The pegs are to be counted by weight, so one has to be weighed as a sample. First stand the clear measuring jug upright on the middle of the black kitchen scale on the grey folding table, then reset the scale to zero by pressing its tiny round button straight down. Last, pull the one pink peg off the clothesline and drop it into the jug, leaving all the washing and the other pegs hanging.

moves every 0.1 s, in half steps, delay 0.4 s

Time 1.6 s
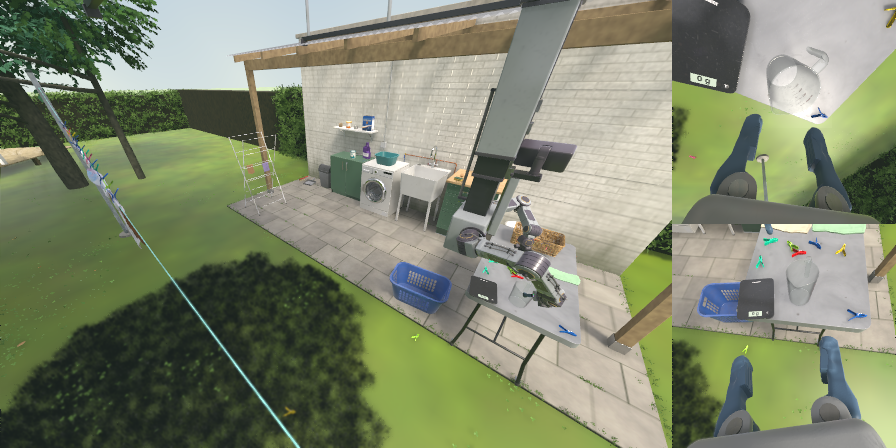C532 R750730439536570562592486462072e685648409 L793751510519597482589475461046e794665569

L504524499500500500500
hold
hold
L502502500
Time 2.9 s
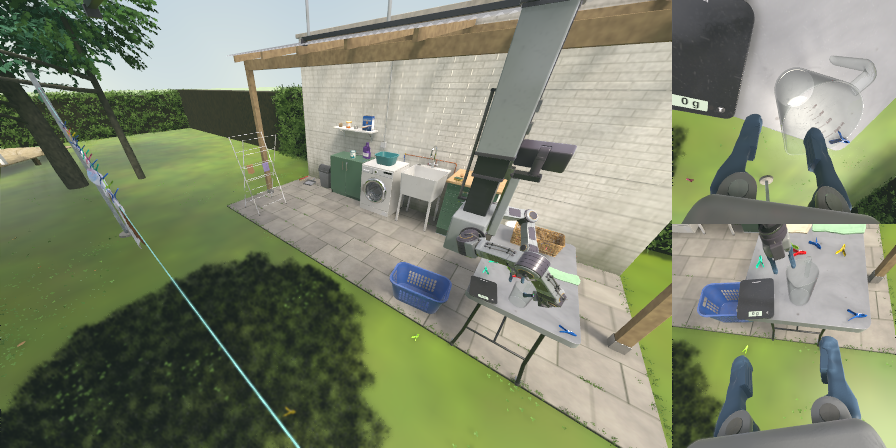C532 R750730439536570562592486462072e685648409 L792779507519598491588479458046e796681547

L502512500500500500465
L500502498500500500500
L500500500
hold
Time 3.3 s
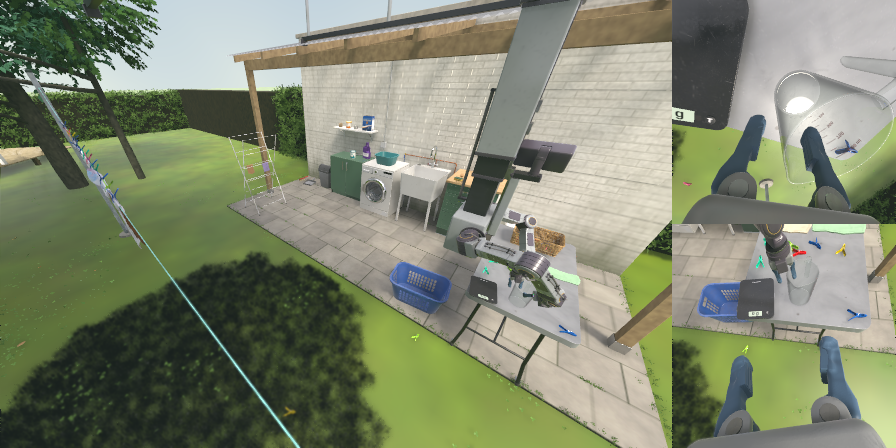C532 R750730439536570562592486462072e685648409 L794788506519598491588479458035e795685544

hold
hold
L500474500
L497446503
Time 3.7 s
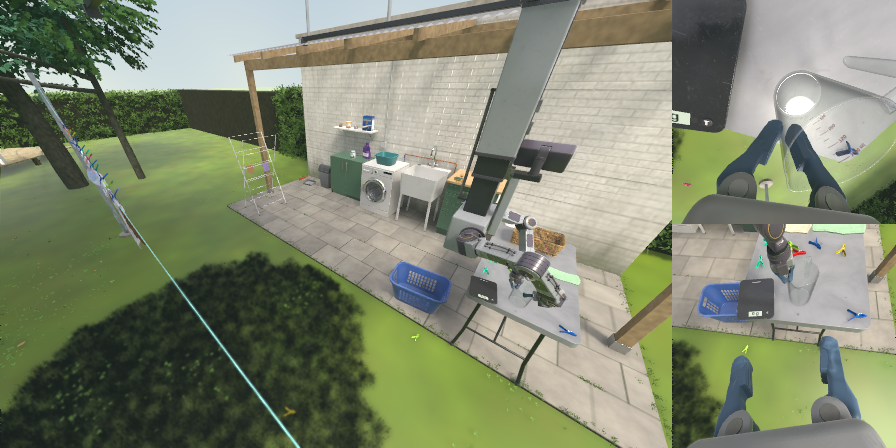C532 R750730439536570562592486462072e685648409 L794789506519598491588479458003e794686544

L484420517500508500500e513454544
L464416535500518500500
L438438558500532500500
L418466576500540500500
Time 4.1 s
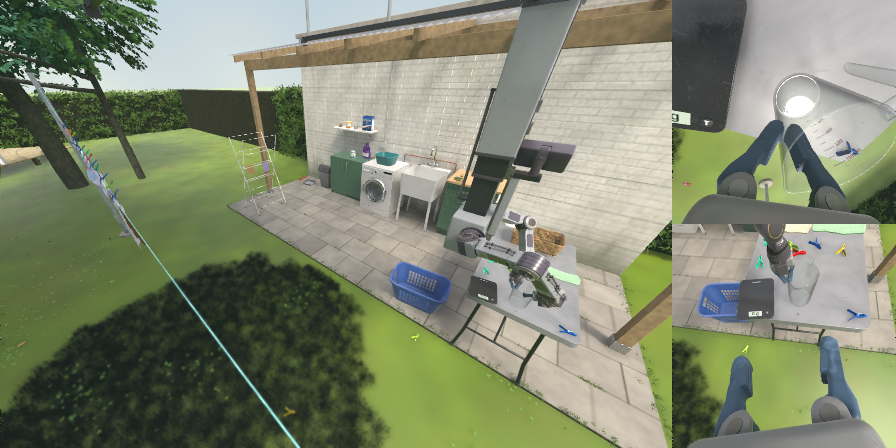C532 R750730439536570562592486462072e685648409 L794788506519598491588479458002e794686544

L405488587500546500500
L400498590500546500500
L401500593500546500500
L402500591500546500500e463510602
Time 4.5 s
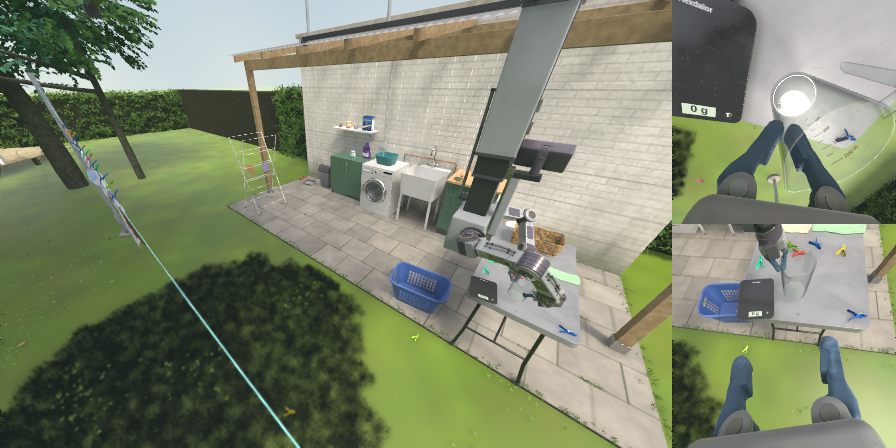C532 R750730439536570562592486462072e685648409 L787775512518598489583479448002e796677557

L407504586500544500500e456516599
L419512578500540500500e460516579
L445524555498528500500
L471534530
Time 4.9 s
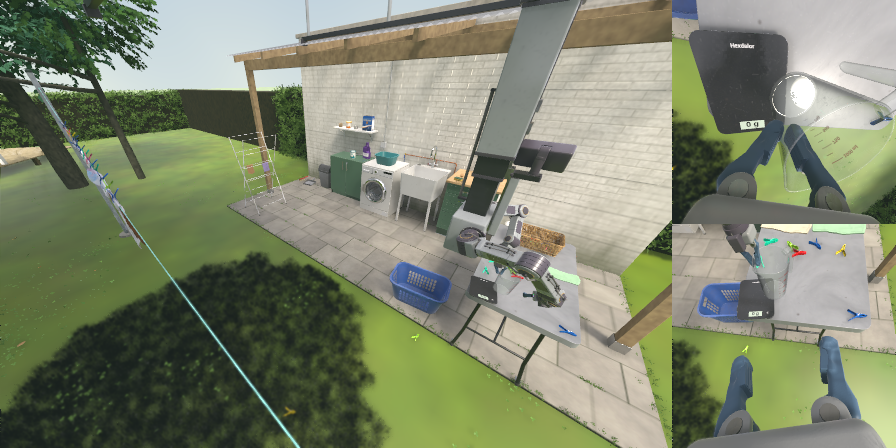C532 R750730439536570562592486462072e685648409 L772774526514598485568479429002e794678567

L490528510
L498516502
hold
hold
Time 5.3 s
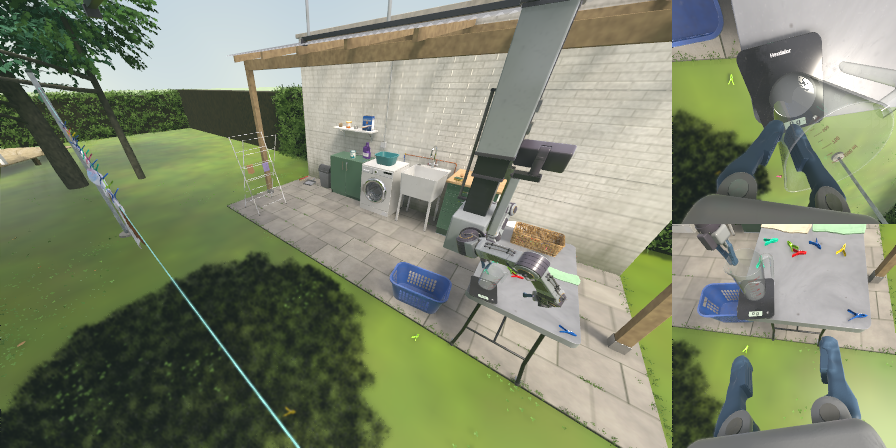C532 R750730439536570562592486462072e685648409 L757777540510598482548479415002e788682580

hold
L504512501495500497500
L507522504491500496500
L507526506491500496500
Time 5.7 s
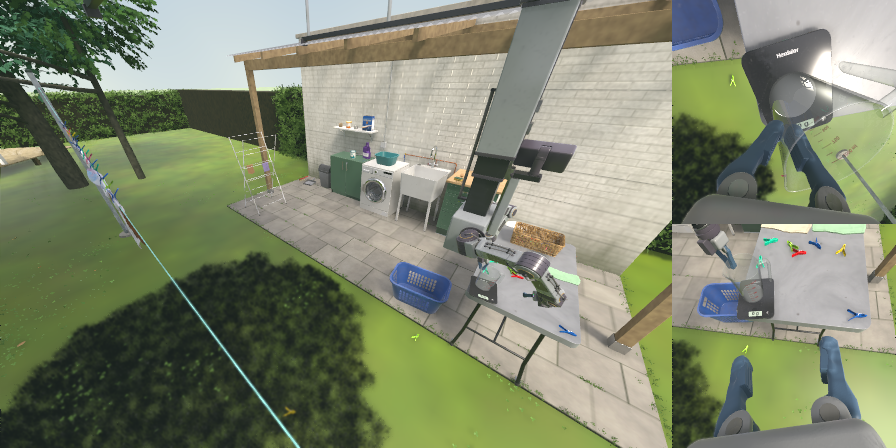C532 R750730439536570562592486462072e685648409 L757780541510598481547479415002e788683579

L505522503493500496524
L504514501
hold
hold
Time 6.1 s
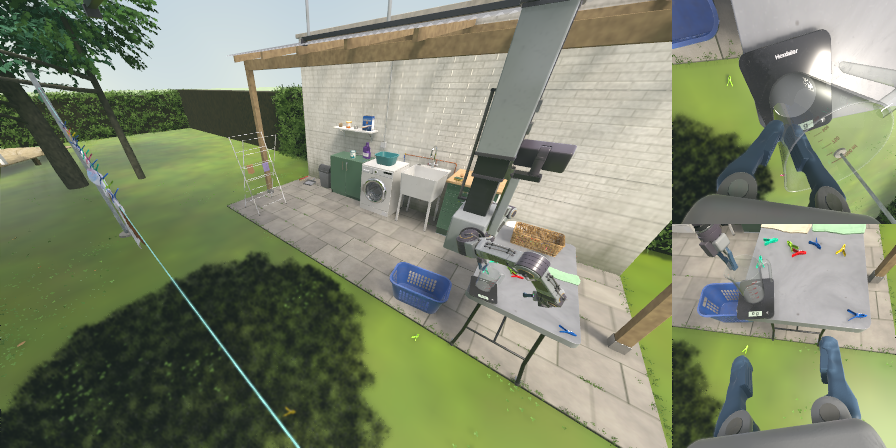C532 R750730439536570562592486462072e685648409 L757782541511597478547476415002e788685579

hold
hold
hold
hold
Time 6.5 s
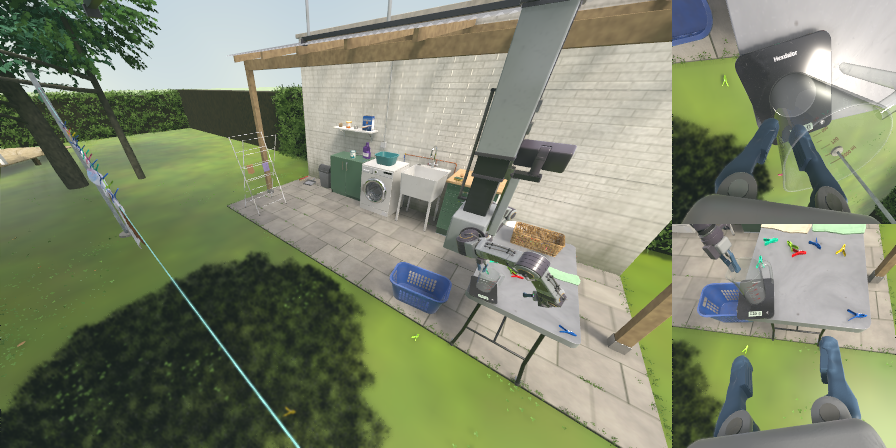C532 R750730439536570562592486462072e685648409 L758785541512596476547473416017e787687578

L497476505
L494450509502500500500
L495424497506498501500
L496420472512498503470
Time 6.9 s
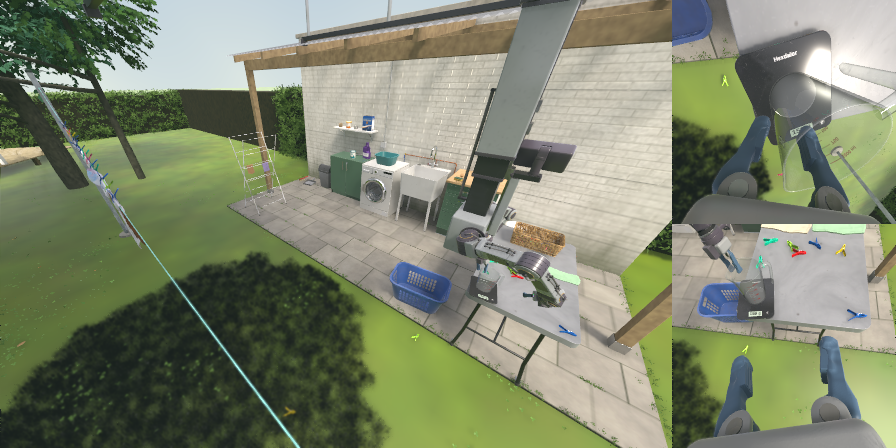C532 R750730439536570562592486462072e685648409 L758785541512596476547473416030e787687578

L502442443516496503500e534474450
L511470425520496504500e561498364
L522492411522496503500
L531502396526494502500
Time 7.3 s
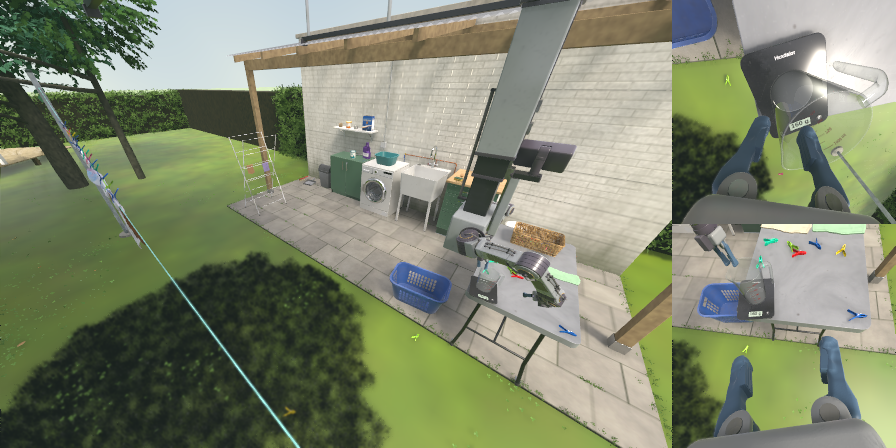C532 R750730439536570562592486462072e685648409 L757776542512597478548475416030e786682583

L534508385531492501500
L531518378533490499500
L526534383531490501500
L517564403524492501500
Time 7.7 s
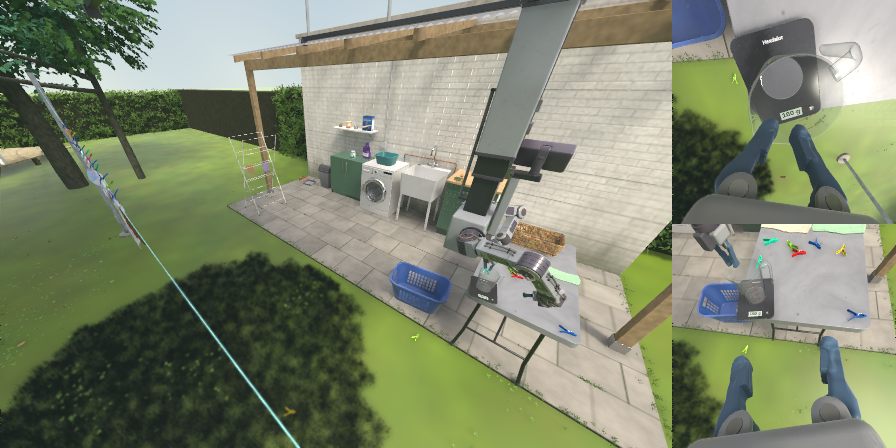C532 R750730439536570562592486462072e685648409 L759771526508599490550487414004e796680558

L511594431518494502500
L504616462
L502624484
L501618496
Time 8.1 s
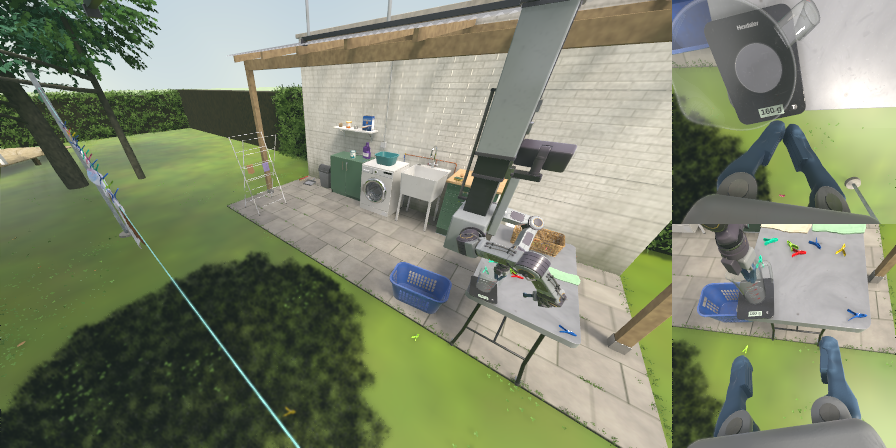C532 R750730439536570562592486462072e685648409 L763775509508599506554501416000e794681533

L502604500
L502580500
L502556502
L502530502
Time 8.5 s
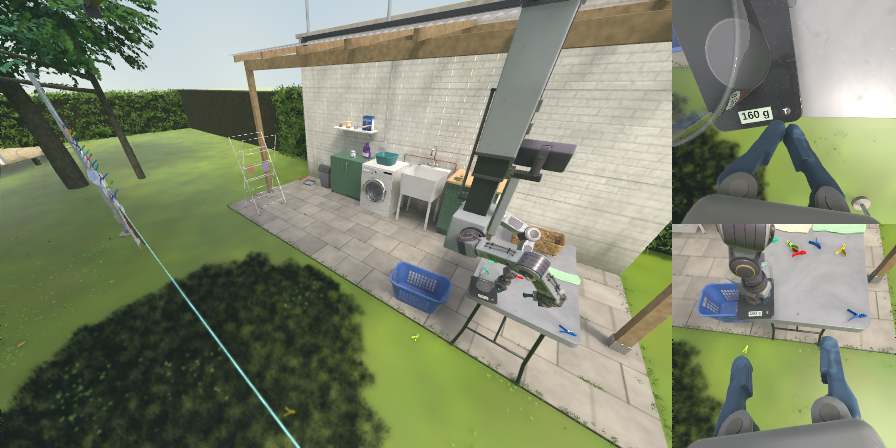C532 R750730439536570562592486462072e685648409 L764795502507599513556507417000e785692521

hold
L500504500
hold
hold
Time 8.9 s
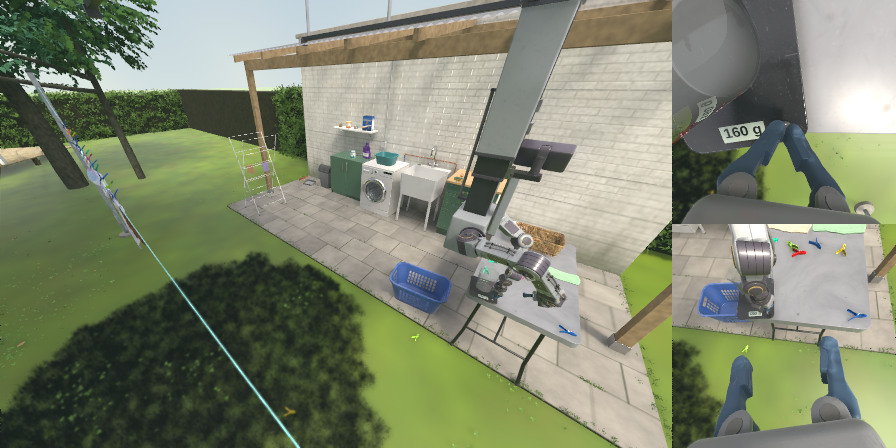C532 R750730439536570562592486462072e685648409 L764808502507599513555507417000e778702519

hold
L500504500
L500508500
L498512500
L498514500
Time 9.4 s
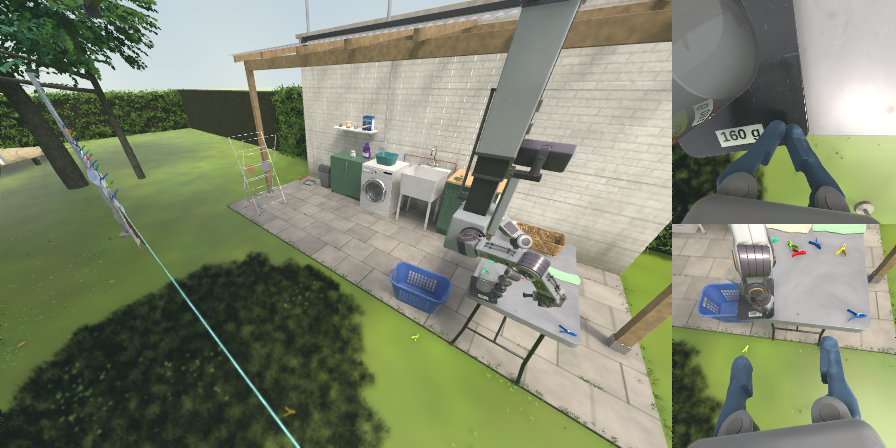C532 R750730439536570562592486462072e685648409 L764809502507599512555506417000e777703519

L498514500
L498514500
L500512500
L500508500
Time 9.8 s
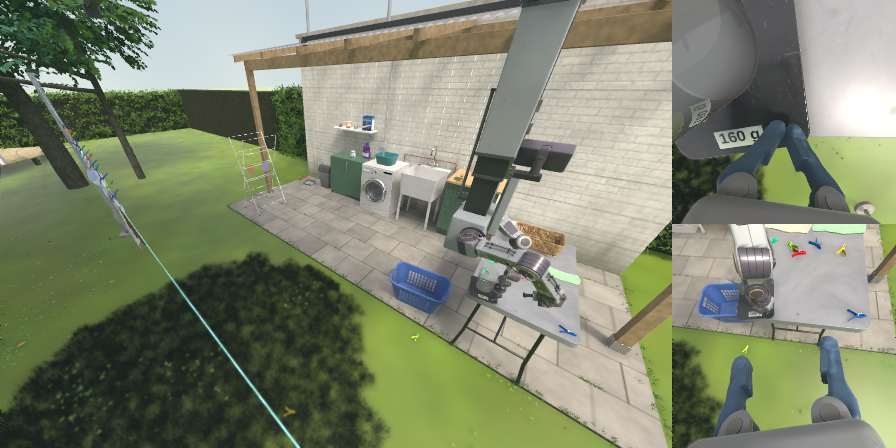C532 R750730439536570562592486462072e685648409 L764811502507599512555506417000e776704519

L500506500
L500506500
L500508500
L500500500
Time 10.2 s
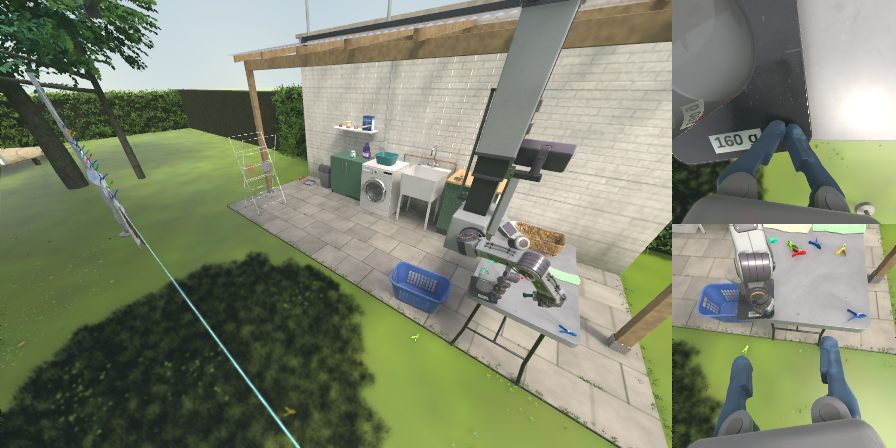C532 R750730439536570562592486462072e685648409 L764813502507599512555506417000e774706519

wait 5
L500458500
L500418500
L502384500
L502376500
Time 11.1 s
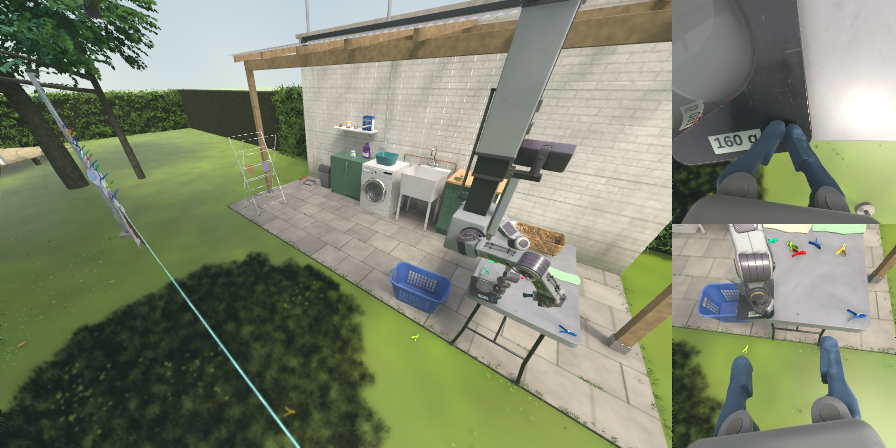C532 R750730439536570562592486462072e685648409 L764813502507599512555506417000e774706519

L500374498498500500500
L503376497496500499540
L507378489486502497540
L512380482477502493540e538424539
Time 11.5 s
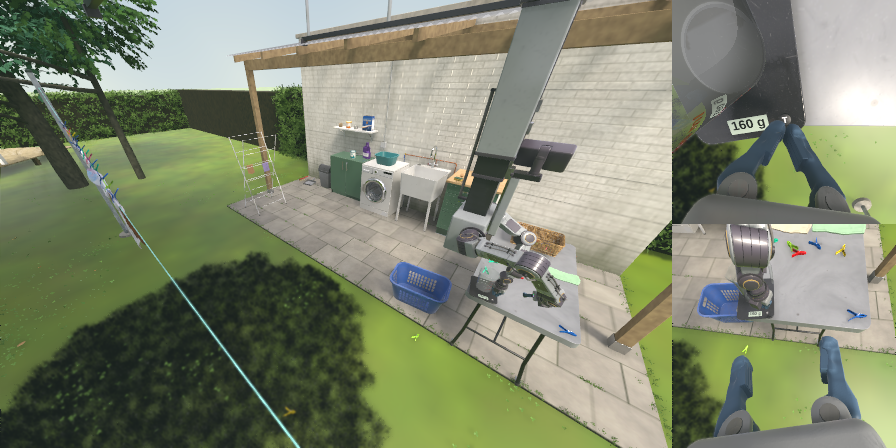C532 R750730439536570562592486462072e685648409 L764799502508599512555506417000e781698520

L513384476469504491540e535426547
L516390473463504490540
L516402473465504490540
L513416476469504491539
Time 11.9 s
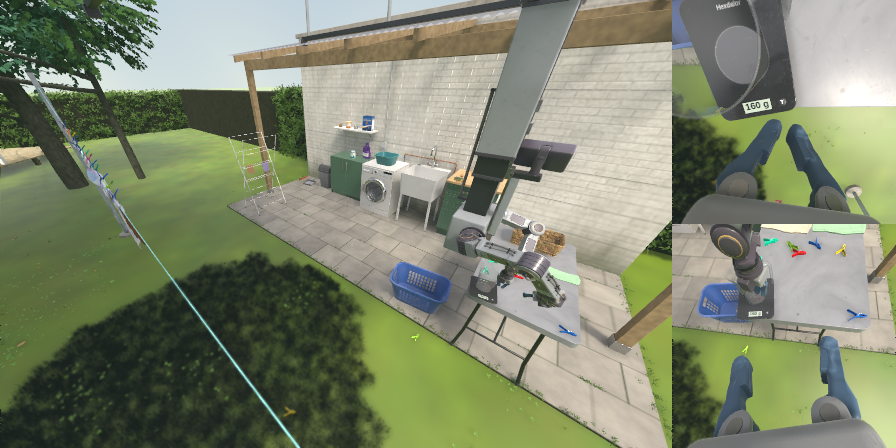C532 R750730439536570562592486462072e685648409 L765778501509599506555501416010e789684523

L511434480475502492500
L507452485480502496500
L504472491
L503486497494500499500
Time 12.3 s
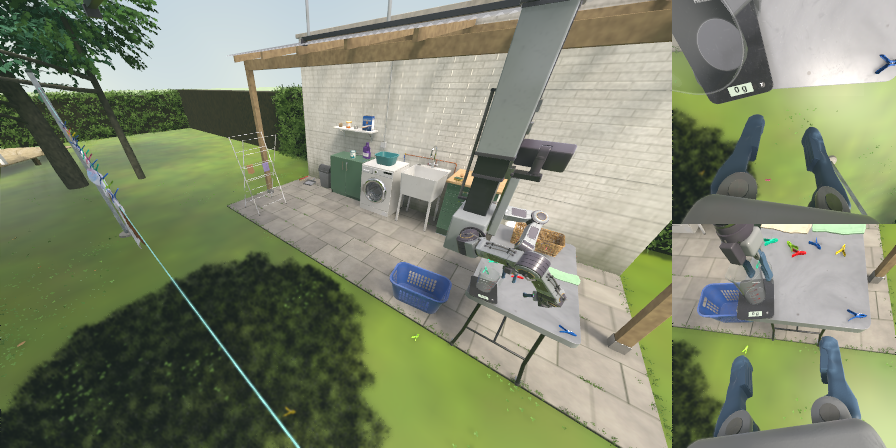C532 R750730439536570562592486462072e685648409 L767760497514598486553481417046e795671531

L500496498
hold
hold
hold
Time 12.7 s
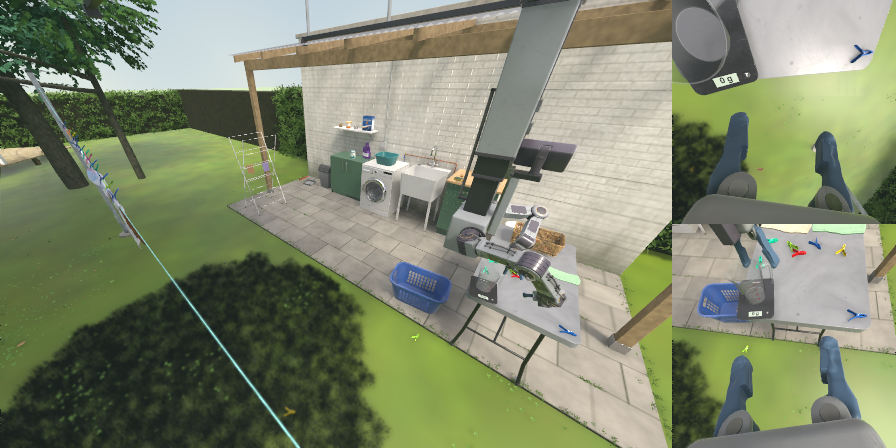C532 R750730439536570562592486462072e685648409 L769752495517596476551471419071e796666537

R500492500e500492500 L500494500e500496502
R500480500e500480500 L500480500e500484502
R500464500e500464500 L500464500e500468502
R500450500e498452500 L500450500e500452500
R500438500e496442501 L500438500e500440500
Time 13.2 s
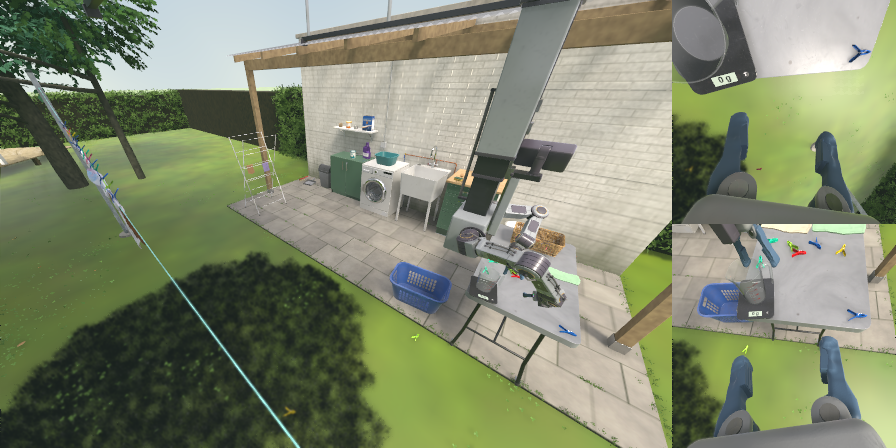C532 R750730439536570562592486462072e685648409 L769751494517595475551470419071e796665537

R500440500e496442501 L500438500e500440500
R500444500e498446500 L500444500e500444500
R500448500e500448500 L500448500e500448500
R500448500e500448500 L500450500e500450500
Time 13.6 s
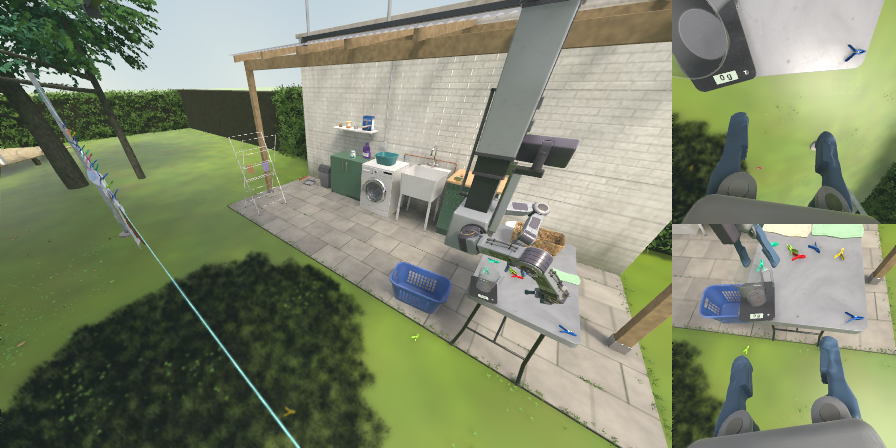C532 R750724439536570562592486462072e685643409 L769745494517595475551470419071e796661537

R500450500e500450500 L500450498e500450500
R500450500e500450500 L500450500e500450500
R500448500e500450500 L500448500e500448500
R500452500e502450500 L500452500e500450500
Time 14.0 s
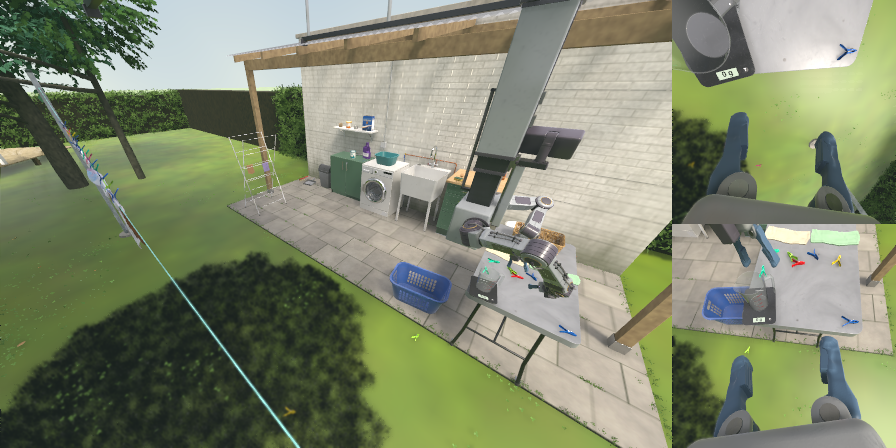C532 R750714439536570562592486462072e685633409 L769735494517595475551470419071e796651537

R500450500e502448500 L500450500e500448500
R500450500e502448500 L500450500e500448500
R500454500e502452498 L500454500e500452500
R500466500e504464499 L500466500e500464500
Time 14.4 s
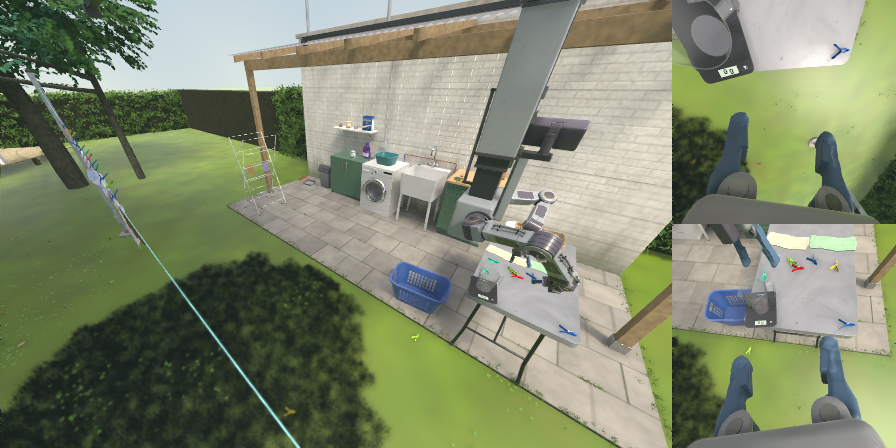C532 R750705439536570562592486462072e685624409 L769726494517595475551470419071e796642537

hold
hold
hold
hold
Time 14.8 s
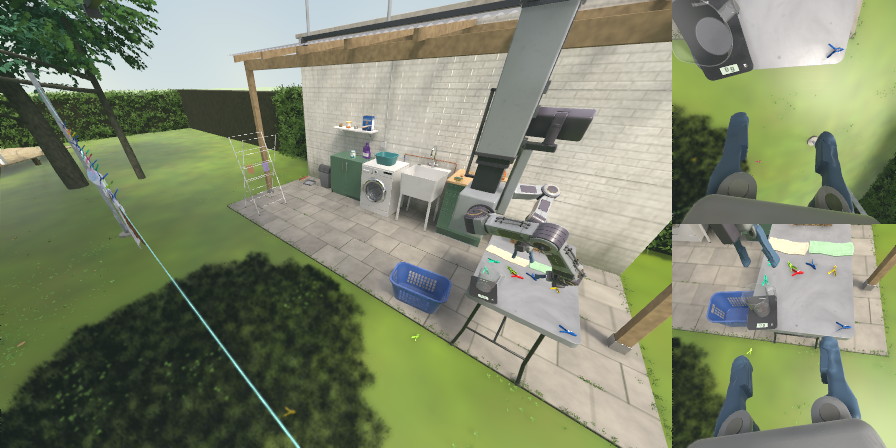C532 R750696439536570562592486462072e685614409 L769717494517595475551470419071e796632537

hold
B499499500
B496498499
B492497499
B487495498
R500500500 B483492497
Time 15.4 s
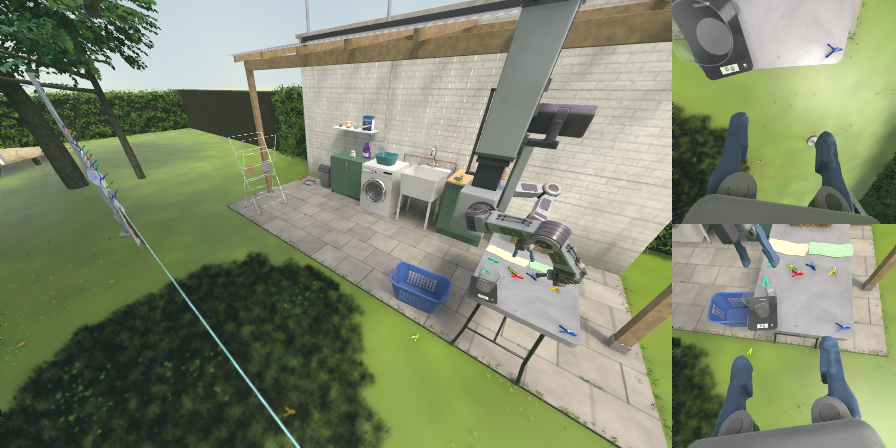C532 R750695439536570562592486462072e685613409 L769717494517595475551470419071e796631537

B479490497
B475489496
B471487496
B468485495
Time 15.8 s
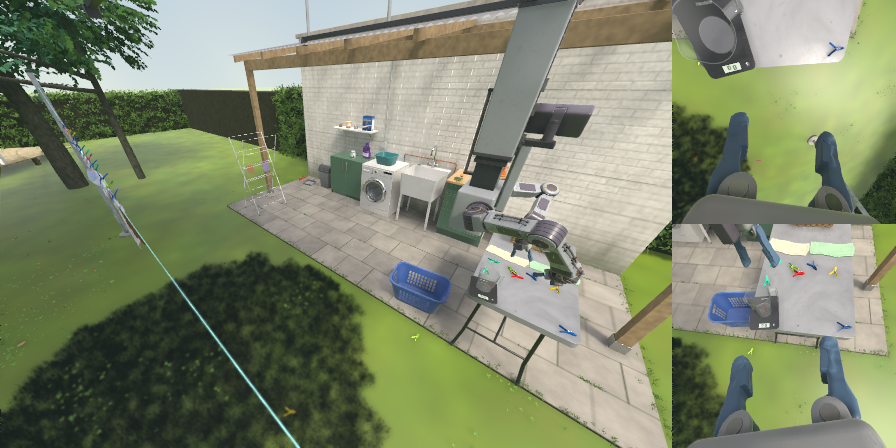C532 R746695440536570562591486462072e679613410 L764716495517595475551470419071e791631538

B464483494
B460482494
B457481493
L500500500 B454479493
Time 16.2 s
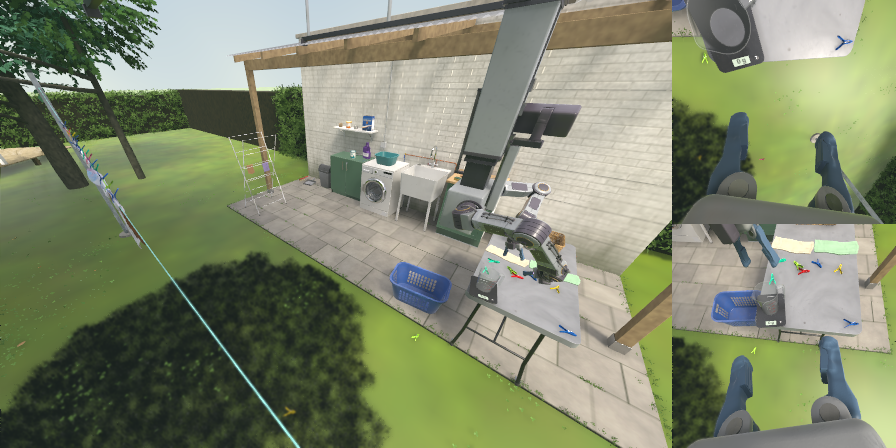C532 R735695443537570561591486461072e670613413 L754716498517595475550470419071e783631540

B451478492
B448477492
B445475491
B442474491
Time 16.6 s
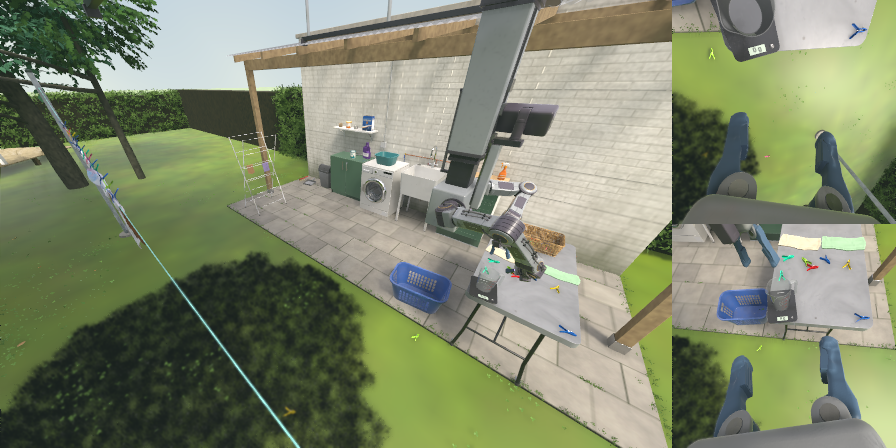C532 R716695447538570561590486459072e650613419 L736716502516595475549470418071e766631543

B440473491
B438472491
B436471490
B435471489
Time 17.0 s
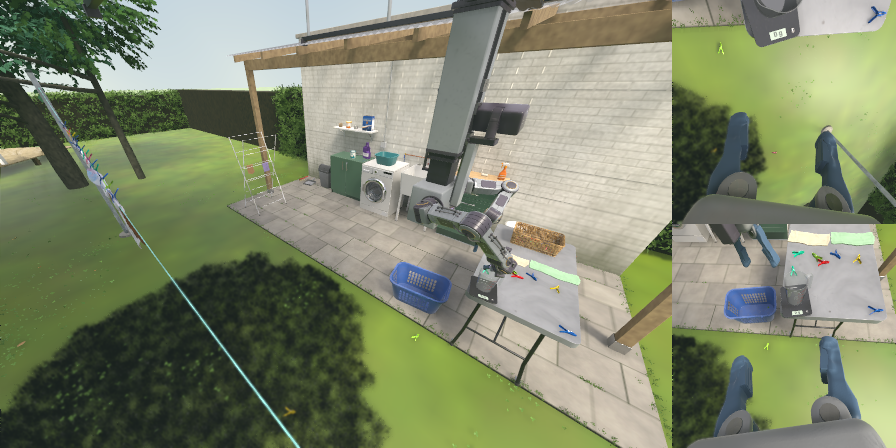C532 R692695454539570560589486457072e625613427 L713716508516595475546470417071e743631549

B433471489
B432470490
B431469490
B431468489
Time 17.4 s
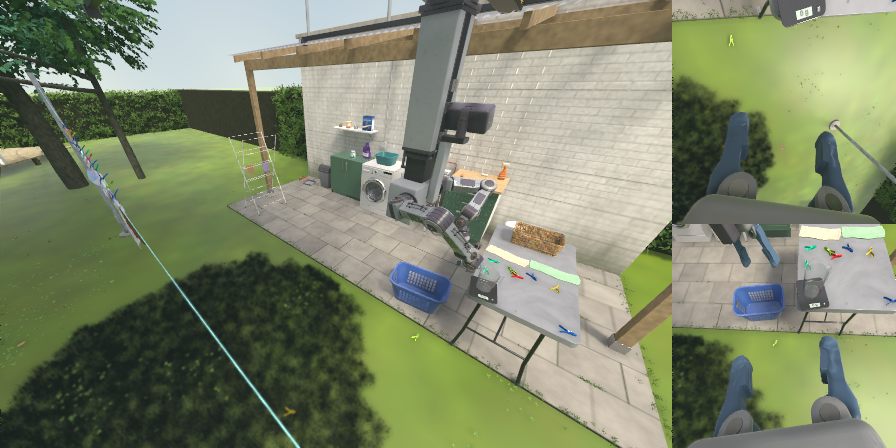C532 R662695462541570558588486455072e595613437 L685716516515595474544470415071e716631556

B430469489
B430469489
B430469489
B430469489
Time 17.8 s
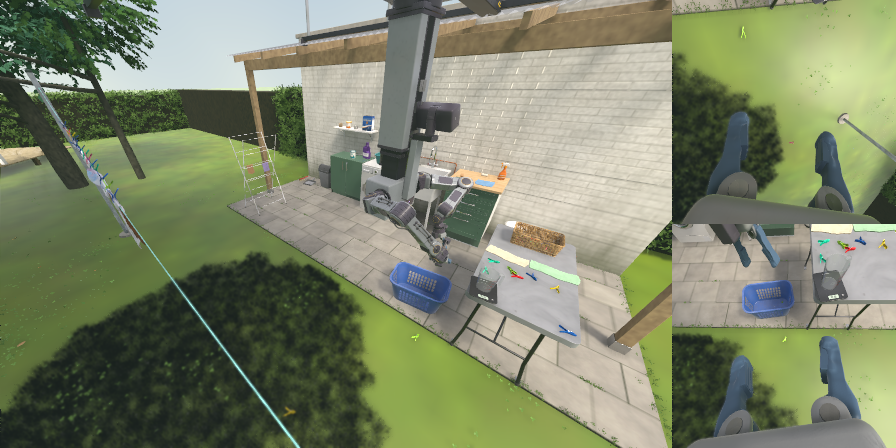C532 R630695473543570557587486452072e562613450 L655716525514595474541470414071e687631564

B430469489
B432469489
B433470489
B434471490
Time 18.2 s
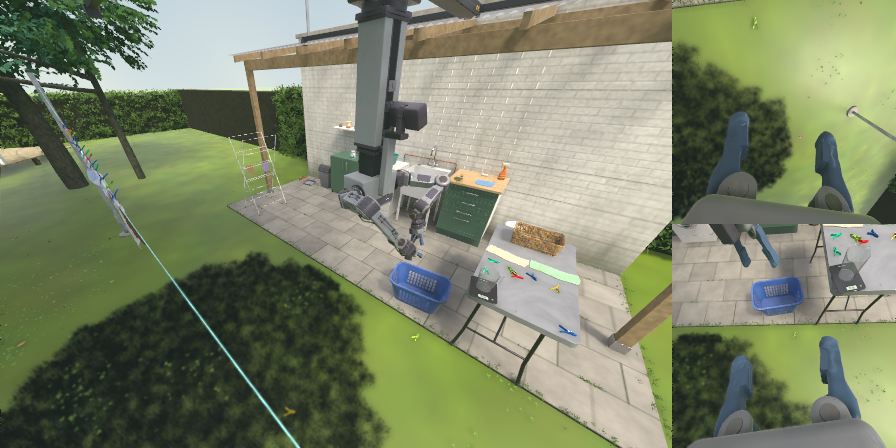C532 R597695485545570556585486449072e529613464 L624716536513595473539470413071e658631574

B436471490
B438472490
B440473491
B442474491
